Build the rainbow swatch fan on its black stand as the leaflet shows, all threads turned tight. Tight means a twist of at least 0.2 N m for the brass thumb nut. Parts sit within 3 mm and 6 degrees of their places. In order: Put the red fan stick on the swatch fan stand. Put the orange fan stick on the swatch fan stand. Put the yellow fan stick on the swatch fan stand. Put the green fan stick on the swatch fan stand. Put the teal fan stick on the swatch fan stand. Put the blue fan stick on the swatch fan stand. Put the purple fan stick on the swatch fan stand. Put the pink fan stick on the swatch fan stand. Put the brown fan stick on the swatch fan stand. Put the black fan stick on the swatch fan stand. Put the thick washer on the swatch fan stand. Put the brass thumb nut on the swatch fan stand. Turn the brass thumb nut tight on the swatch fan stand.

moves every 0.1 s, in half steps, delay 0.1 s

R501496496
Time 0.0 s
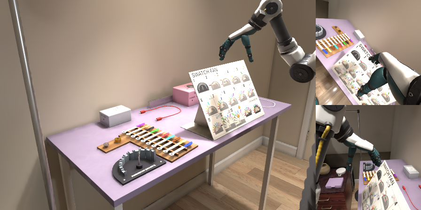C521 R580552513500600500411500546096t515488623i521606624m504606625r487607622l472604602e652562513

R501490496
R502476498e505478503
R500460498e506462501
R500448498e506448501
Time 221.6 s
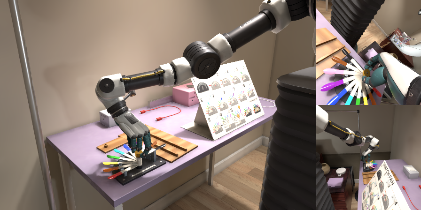C521 R484615438500600500584500446022t515526625i524562626m506563626r490541566l479539559e535541452

Rt501510497i500497498m500497498r500500499
Rt501516496i499494498m499495497r500500497l500500498
Rt501519495i499492498m499493497l501500497
R504494501500504500500t501517495r500500497
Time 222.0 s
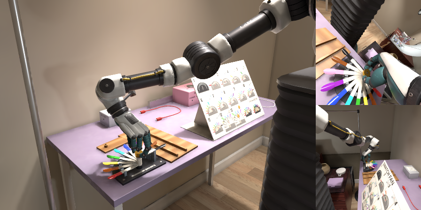C521 R484615438500600500584500446018t516529624i524561626m506563625r490541563l479539558e535541452

R504496501501522502500m500492497r500500497l501501497
R504496501501542502500i498492497
R504496501501558502500t501515496r500500497l500500498
R502496501498576501500r500501497l500500498
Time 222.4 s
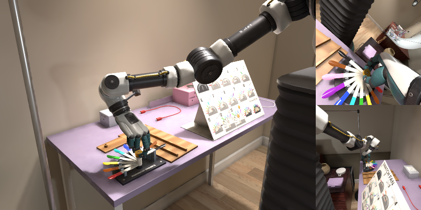C521 R484615438500600501569501428018t515529624i524561625m506563625r490540560l479539555e541550462

R502496501498588501500
R502496501498598501500
R502496501498604501500r500501498l500501498
R502496501499606502500
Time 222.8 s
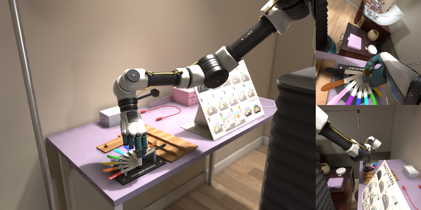C521 R484615438500600501514501401018t514529624i524561625m506563625r490541558l479540553e553558484

R502496501501604502500
R501496502501600502500t503515496r499501499l500501499
R501496502499596502500
R501496502499596502500
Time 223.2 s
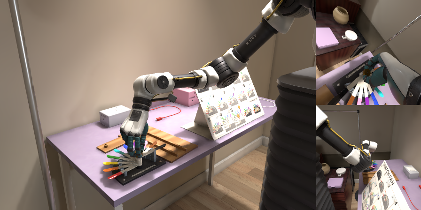C521 R484615438500600500449501414018t515530624i524562625m506564626r490543556l478541551e566563495

R502496501501596502500
R502496501501602502500
R502496501502608501500
R503496503502616499500
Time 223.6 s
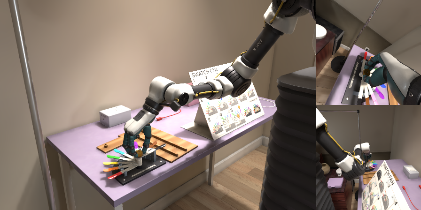C521 R484615438500600499406500465018t516530624i524563626m506564626r490543556l478541551e576572486

R503496503502622499500t501514496i498489497m499490496l500501500
R503496503502626501500
R503496503504630501500
R505496503504632499500
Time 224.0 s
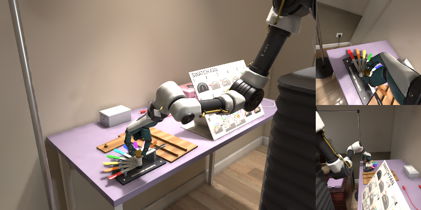C521 R483615438500600499411501546018t517529624i524562626m506563625r489543556l478542551e578576463

R505496503504632499500
R505496503502628499500
R506496500502628499500
R506496500501618498500t499516495i499491497m500493497
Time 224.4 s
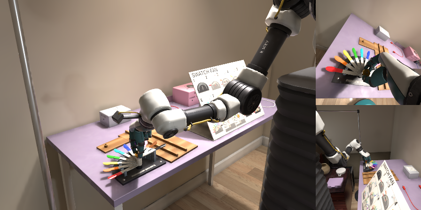C521 R483615438499600499479501598018t517528625i524561626m506562625r489543556l478542551e564568445

R506496500501600498500
R506494500501570498500
R508494500502536499500
hold
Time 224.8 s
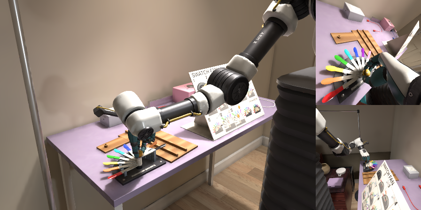C521 R483615438500600500530500595018t516528625i524560625m506562625r489543556l478542551e553558438

hold
hold
R506496500500496500500t500509498i499496499m500497499
R504496499500492500500t499500500i499500500m500500501
R506496498500486500500t500498500i500502500m500502500
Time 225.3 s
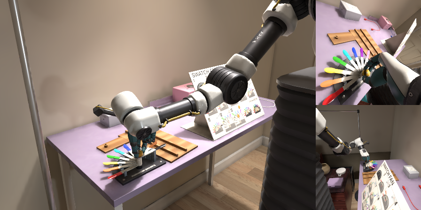C521 R484615438500600501529499596019t516527625i525561626m506562625r489543556l478542551e553558438

R504496499500476500500t500496500i500504500m500504500
R504496499498456501500t499493499i500511499m500509499r500499502l500499501
R502498499498434501500m500508500r500499504l501498505
R502498499500410500500t499498500i499507500l500499503
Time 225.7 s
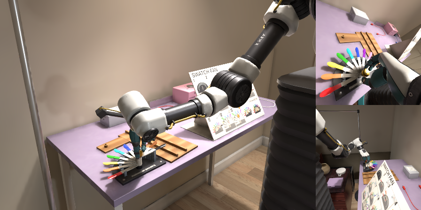C521 R484615438500600500502500600034t516521624i524570625m506570625r490542558l478541552e559564441

R502498499500390500500t499501500i499501500r500499506l501498505
R502496501500380500500l501499504
R501496502501378502500t500502500i500499500r500499504
R500496500501378502500t500501500r500499503
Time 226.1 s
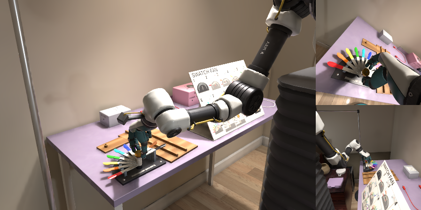C521 R484615438501600500432500573035t515521624i523571625m506571625r490541564l479539558e574575454

R502496499501378502500r500500502l500500502
R502496499498376501500r500500501
R501496498498380501500
R499494498498394501500
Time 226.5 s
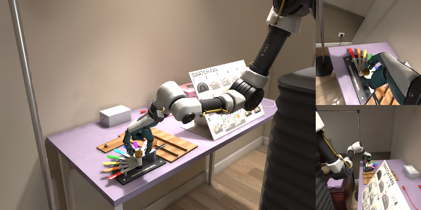C521 R484615438501600501400501500034t515522624i524571625m506571625r490540566l478539560e579575476

R501494498498416501500
R501494498498452501500
R501496496498482501500
hold
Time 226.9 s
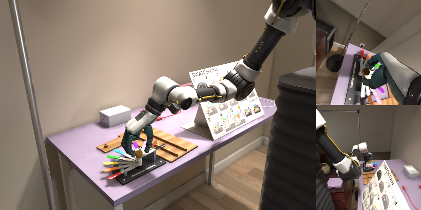C521 R484614438499600501408500462034t515522624i524571625m506571625r490540566l478539560e576572486

hold
hold
hold
hold
R498498499
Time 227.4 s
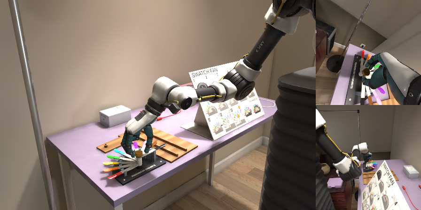C521 R484615438500600501408500462034t515522624i524571625m506571625r490540566l478539560e576571487

R498500499
hold
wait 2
R501496496t500505500i500496500m500495500
R498496494
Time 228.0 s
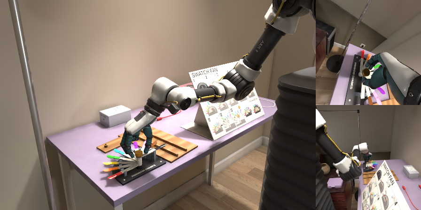C521 R483615438500600501408500462034t515522624i524571625m506571625r490540566l478539560e576572486

Rt500505500i500495500
Rt500504500i500495500m500495500
R501496498t500499500m500495500
R501496498500504500500t500499500i500495500
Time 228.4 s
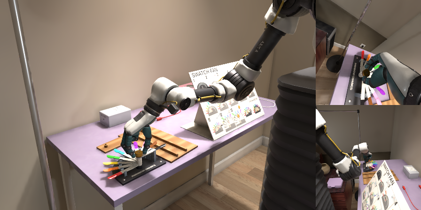C521 R483615437500600501408500462024t515526625i524565625m506565625r490540566l478539560e576572485

R502496499500528500500i500495500m500495500
R502498499500558500500i500495500m501500500
R504498501500592500500t500504499i500499499m500499499
R505498503500614500500t501510498i499497499m500496498r500500499l501500498
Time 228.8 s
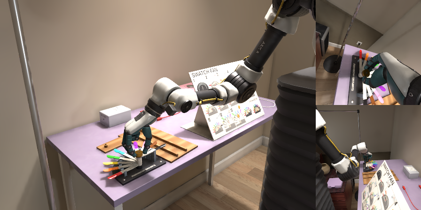C521 R483615437500600500401500486022t515525625i524561626m506563626r490540566l478539560e578575477

R505498503500626500500t501515496i498494497m500493497r500500497
R502498499502628499500t502516496i498491497m500492497l501500497
R502498499502630499500i498490497r500500497
R502496499502630499500r500500497l501500497
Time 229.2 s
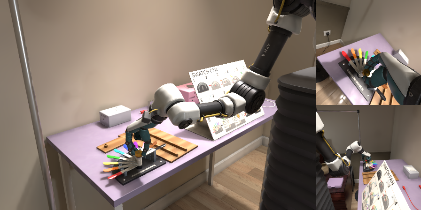C521 R483615438500600499424501565018t514528624i524562625m507561625r490540563l479539557e573574454

R501496498502630499500
R501496498502626499500i499492497r500500497l501501498
R504496499502610499500r500501497l500500498
R504496499501588498500
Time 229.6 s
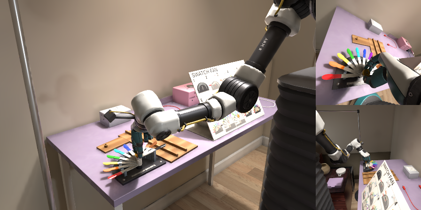C521 R483615438499600500499500600018t511528624i524561625m507562625r490540560l479540555e558563440

R504496499499552498500t508515496i498493498m499490496r500501497l500500498
R506496498
hold
Rt508514496i498495498r500501499l500501499
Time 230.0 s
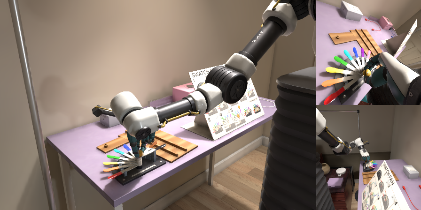C521 R483615438500600500530500595018t512529624i524560625m507564626r490541557l479540552e552557437

hold
hold
Ri498493498r500501499l500501499
hold
hold
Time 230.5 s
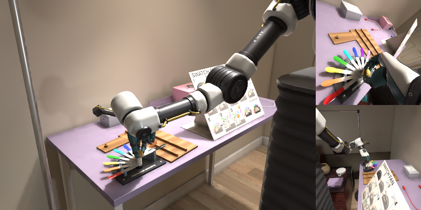C521 R483615438500600500530500596018t514529624i524561625m506563625r490542556l478541551e552557437

hold
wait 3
R504496499500498500500t503509498i499495499m500494498
R504496499500496500500t501502500i500499500m500498500
R504496499500488500500t500498500i500502500m500501500
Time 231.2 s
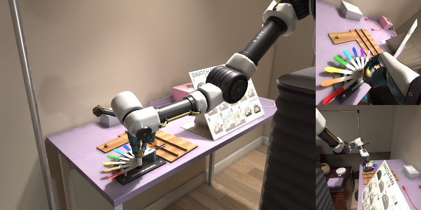C521 R483615438500600500528500596019t515528624i525561625m506563626r490543556l478542551e553558437

R502498499500478500500t500497500i500504500m500503500
R502498499500458500500t500494499i500508499m500508499r500500501l500500501
R502496499498438501500t500493500i500509500m500509499r500500503l500499504
R502498501498412501500t500497500i499506500m500506499r500499504l500499503
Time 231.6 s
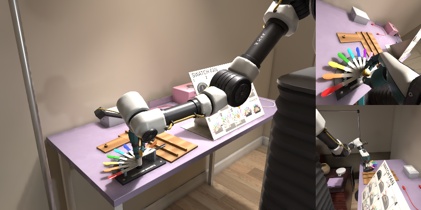C521 R483615438500600500503500600032t515523624i525569625m506570625r490542557l478541552e558563440

R502496501500394500500m500502500r500498507l501498505
R502496501501384502500m500499500r500499504l500500503
R502496501501386502500r499501504l500500503
R502496501501398502500r500500502l500500502
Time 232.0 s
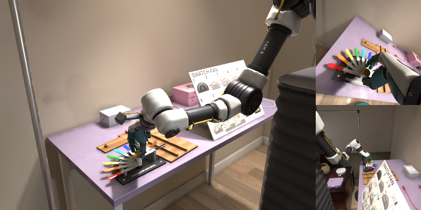C521 R483615438501600500434501575034t515522624i524571625m506572625r490541563l478540557e573574453

R502496499501420502500r500500502
R501496498500452500500
Rr500499501l501500501
Rr500499501
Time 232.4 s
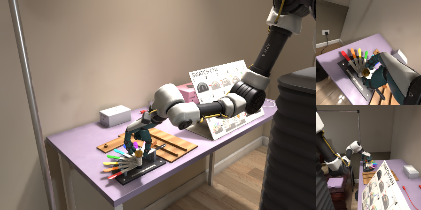C521 R483615438501600500411500546034t515522624i524571625m506571625r490541565l478540558e577576462

hold
Rr500500501l500499501
R502498499t500504500i500495500m500496500
R499502498
R499502498m500496500
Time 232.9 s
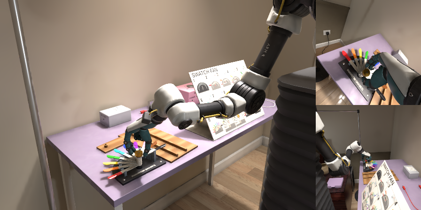C521 R483615438500600500411500546030t515524624i524569625m506569625r490540566l479539560e577576462

Rt500503500i500495500m500496500
R501498498t500503500i500495500m500496500
Rt500498500i500495500m500496500
Ri500495500m500496500
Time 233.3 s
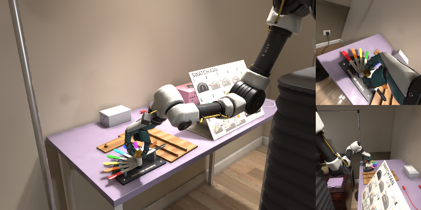C521 R483616437500600500411500546022t515527624i524564625m506565625r490540566l478539560e577576462

R502498499i500500499m500495500
Rt501507499i499497499m500498499r500500499
Rt502520495i498491497m500493496r500500497l501501498
R504498499500520500500t503531489i498485495m499488493
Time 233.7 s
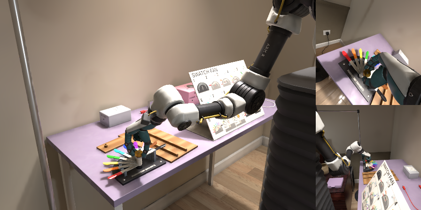C521 R483616438500600500411500546020t515527624i523562625m506562625r490540565l479539559e577576462

R502496499501558502500m499487494r500500497l501500497
R502496499501588502500t503522493i498487496m499490496r500500497l501500497
R501496498500600500500t505522493m500489496r500500497
R502496499500602500500t509526491i497487495m500487494r500500497l500500498
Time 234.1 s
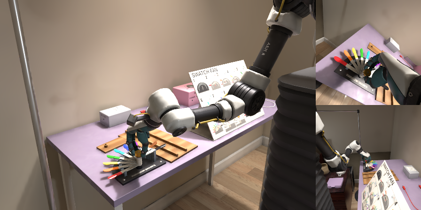C521 R483616437500600500444500583017t509529623i524559625m506563625r490540561l479539556e571573450

R504498499500604500500t512529489i497487495m500484493r500500497l500500498
R508496500499582498500t510530488i497488495m499481491l500500498
R509496502499544498500t511530488i497490496r500501497l500501498
R511496501499516498500t513529488m497478490l500501498
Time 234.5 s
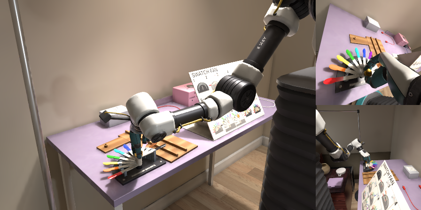C521 R482616437499600500494500600016t509530623i524556624m508565625r491540559l479540553e560565441

hold
hold
Rt513529488i497488494m502482491r499501499l500501499
hold
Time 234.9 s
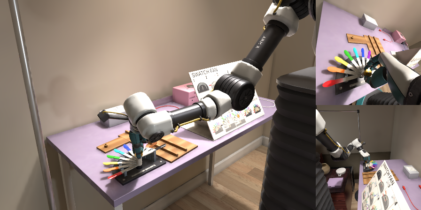C521 R482616437499600500495500600015t511530623i524558625m504563625r490541557l479541552e560565441

hold
Ri497485494r500502499
hold
hold
hold
